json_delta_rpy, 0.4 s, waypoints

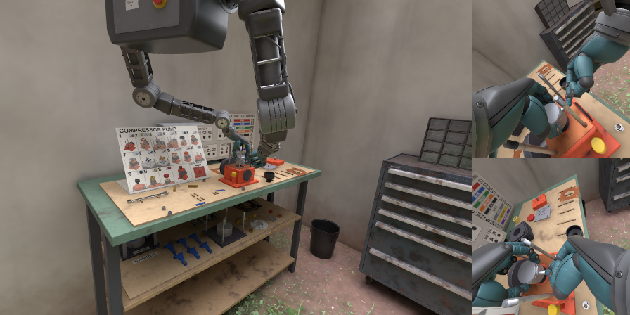R 477 -40 128, -2 87 -50, 84 -26 -47, 0, tips 21 44 81, 17 47 124, 6 43 75, -10 40 67. L 489 6 140, 3 0 -100, -89 45 -3, 40, tips 15 -19 125, 24 -73 125, 6 -74 125, -10 -43 56. Base. Camera -525 -546 425, 84 48 -24, 51 -86 6

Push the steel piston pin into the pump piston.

{"right": {"position": {"x": 3.4, "y": 10.6, "z": 1.0}, "thumb": {"thumb_x": 0.0, "thumb_y": 0.1, "thumb_z": 0.1}, "index": {"index_x": -0.3, "index_y": 0.9, "index_z": 0.6}, "middle": {"middle_x": -0.1, "middle_y": -0.2, "middle_z": 0.2}, "ring": {"ring_x": 0.1, "ring_y": -0.3, "ring_z": 0.7}}, "left": {"position": {"x": 0.2, "y": 0.0, "z": 0.6}, "grip": 0.26, "thumb": {"thumb_x": 1.1, "thumb_y": -20.8, "thumb_z": -4.9}, "index": {"index_x": -1.4, "index_y": 11.4, "index_z": -2.8}, "middle": {"middle_x": -0.4, "middle_y": 8.5, "middle_z": -2.6}, "ring": {"ring_x": 0.0, "ring_y": -0.1, "ring_z": 0.0}}}
